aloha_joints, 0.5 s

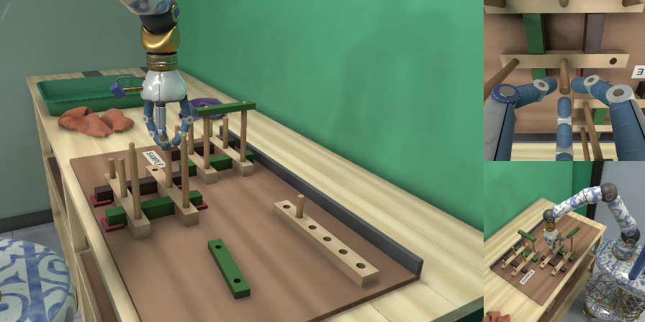R joints -22 28 16 93 -9 59 -19, 462 272 146, 1 0 -100, 50 87 1, 20, tips 0 -18 146, 15 9 146, -15 9 147. Torso joints 488. Base. Camera 195 -541 472, 44 81 -40, 88 -47 2
[-0.392, 0.488, 0.276, 1.631, -0.154, 1.035, -0.335, 0.14, 0.000, -0.018, 0.146, 0.015, 0.009, 0.146, -0.015, 0.009, 0.147, 0.488, 0.000, 0.000, 0.000]

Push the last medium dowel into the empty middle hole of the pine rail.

[-0.390, 0.482, 0.280, 1.605, -0.147, 1.076, -0.342, 0.10, 0.000, -0.014, 0.146, 0.012, 0.007, 0.146, -0.011, 0.006, 0.147, 0.488, 0.000, 0.000, 0.001]
